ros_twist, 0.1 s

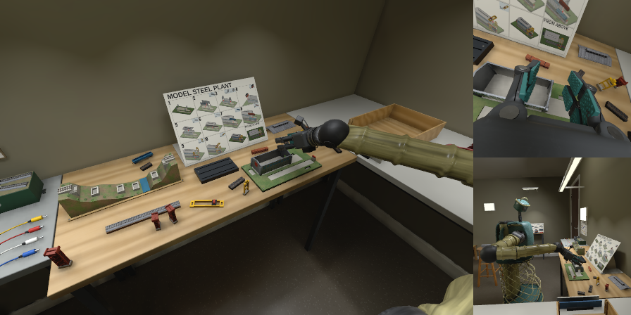R 717 -485 102, 80 12 -58, 15 -99 0, 54. Base. Head -22 38. Camera 130 -35 573, 73 -30 -61, -38 -93 0

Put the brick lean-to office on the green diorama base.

twist: {linear: {x: 0.021, y: 0.160, z: 0.115}, angular: {x: -0.08, y: 0.41, z: 0.47}}
gripper: {position: 0.054}
cmd_vel: {linear: {x: 0.000, y: 0.000}, angular: {z: 0.00}}
head: {pan: 0.00, tilt: 0.00}
